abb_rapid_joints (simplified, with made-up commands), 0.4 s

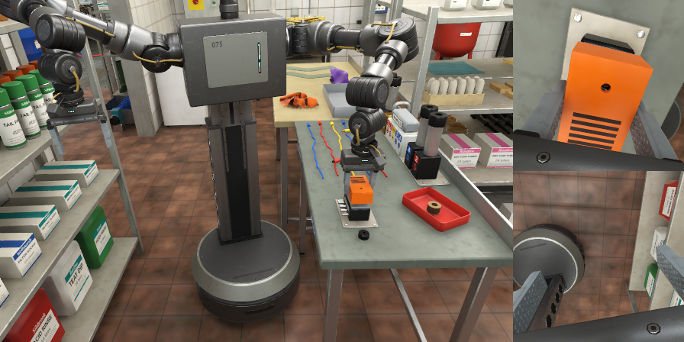R joints -19 121 16 123 -69 21 137, 376 -481 259, 0 0 -100, 0 -100 0, 110. L joints 98 27 -117 89 -67 8 136, 566 249 90, 0 0 -100, -27 -96 0, 58. Torso joints 761. Base. Camera 1327 -231 660, -84 20 -50, 25 97 -4
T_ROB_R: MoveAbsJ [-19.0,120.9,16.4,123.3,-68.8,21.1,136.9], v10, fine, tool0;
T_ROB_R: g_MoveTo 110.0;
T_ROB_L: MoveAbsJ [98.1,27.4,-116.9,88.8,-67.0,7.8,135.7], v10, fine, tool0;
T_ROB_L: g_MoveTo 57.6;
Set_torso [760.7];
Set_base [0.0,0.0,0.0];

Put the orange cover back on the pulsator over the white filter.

T_ROB_L: MoveAbsJ [96.1,27.2,-117.2,87.8,-65.8,6.4,135.2], v50, fine, tool0;
T_ROB_L: g_MoveTo 52.7;
Set_base [-0.1,0.0,0.0];
